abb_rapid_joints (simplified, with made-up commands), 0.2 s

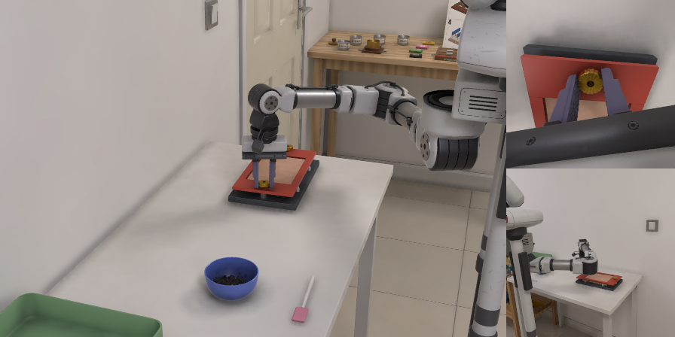R joints 66 86 -82 113 89 -99 -64, 688 -79 62, 0 0 -100, 94 35 0, 28. Torso joints 572. Base. Camera 182 1476 825, 30 -86 -41, -95 -33 0
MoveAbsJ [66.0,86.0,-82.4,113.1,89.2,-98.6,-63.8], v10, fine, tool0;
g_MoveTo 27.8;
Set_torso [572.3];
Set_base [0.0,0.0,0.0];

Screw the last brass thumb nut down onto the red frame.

MoveAbsJ [66.0,86.3,-82.4,113.2,89.1,-98.3,-36.8], v10, fine, tool0;
g_MoveTo 0.3;
Set_torso [570.8];
Set_base [-0.1,-0.1,0.0];
